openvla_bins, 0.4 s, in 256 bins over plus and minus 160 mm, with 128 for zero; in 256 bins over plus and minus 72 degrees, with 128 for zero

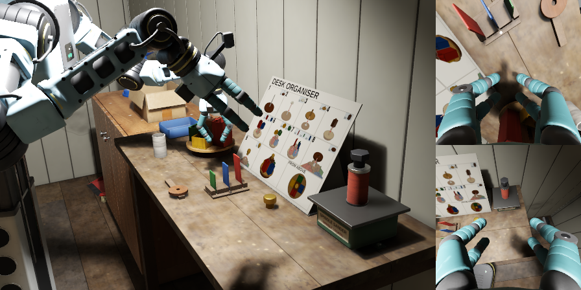R 43 -63 857, 69 58 43, 29 32 -90, 69, tips 19 -42 131, 19 43 131, -19 42 131, -19 -42 131. L -4 -26 1372, 8 94 34, -99 3 14, 25, tips 18 20 131, 19 -21 131, -19 -21 131, -19 21 131. Base. Camera 567, -5 -94 -34

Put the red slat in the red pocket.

128 128 128 128 128 128 158 128 128 128 128 128 128 128 128 128 128 128 128 160 139 61 98 99 112 29 128 123 126 128 133 126 128 134 126 128 121 126 128 128 128
